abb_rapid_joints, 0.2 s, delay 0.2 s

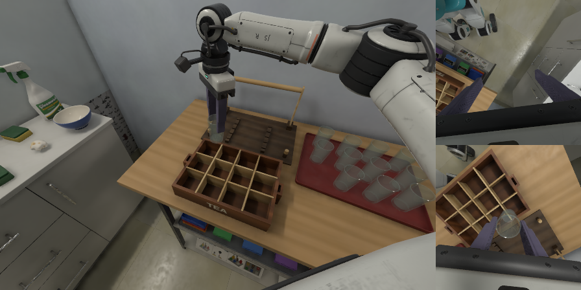R joints 99 24 -92 70 -83 95 -50, 557 -146 184, -1 -1 -100, 99 12 -1, 54. L joints -5 124 28 114 -51 92 -144, 337 330 322, 0 0 -100, 0 100 0, 128. Torso joints 371. Base. Head -17 46. Camera 147 -24 521, 67 -21 -72, -30 -96 0
T_ROB_R: MoveAbsJ [98.7,23.8,-92.0,70.3,-82.9,94.6,-50.1], vmax, fine, tool0;
T_ROB_R: g_MoveTo 54.1;
T_ROB_L: MoveAbsJ [-5.3,124.4,27.8,114.5,-50.5,92.3,-144.3], vmax, fine, tool0;
T_ROB_L: g_MoveTo 128.0;
Set_torso [371.1];
Set_base [0.0,0.0,0.0];
Set_head [-17.2,45.7];

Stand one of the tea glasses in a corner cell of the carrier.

T_ROB_R: MoveAbsJ [98.3,18.7,-91.8,63.6,-83.1,94.3,-50.2], vmax, fine, tool0;
T_ROB_R: g_MoveTo 49.7;
T_ROB_L: MoveAbsJ [-5.3,124.3,27.8,114.5,-50.5,92.3,-144.3], vmax, fine, tool0;
Set_base [-0.3,0.0,0.0];
Set_head [-17.0,45.7];
